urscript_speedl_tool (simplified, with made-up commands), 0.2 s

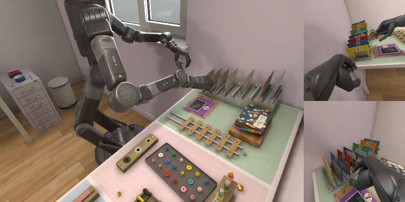R 259 528 814, 35 76 54, 93 -33 -15, 10, tips 15 29 124, 15 64 126, 6 43 74, -10 41 66, -21 40 59. L 170 528 1061, 5 93 -37, -94 18 30, 31, tips 15 -24 124, 21 -70 125, 4 -69 125, -12 -70 122, -28 -72 109. Base. Camera 644, -4 60 80, 100 7 0

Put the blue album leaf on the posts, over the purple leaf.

right: speedl(in_tool([0.037, 0.013, 0.019, -0.32, 0.49, 0.91]), a=5)
right: rq_move(230)
right: set_thumb([0.000, 0.000, 0.000])
right: set_index([0.000, 0.000, 0.000])
right: set_middle([0.000, 0.000, 0.000])
right: set_ring([0.000, 0.000, 0.000])
right: set_little([0.000, 0.000, 0.000])
left: speedl(in_tool([0.000, 0.000, 0.000, 0.00, 0.00, 0.00]), a=5)
left: rq_move(173)
left: set_thumb([0.000, 0.000, 0.000])
left: set_index([0.000, 0.000, 0.000])
left: set_middle([0.000, 0.000, 0.000])
left: set_ring([0.000, 0.000, 0.000])
left: set_little([0.000, 0.000, 0.000])
set_base([0.000, 0.000, 0.00])
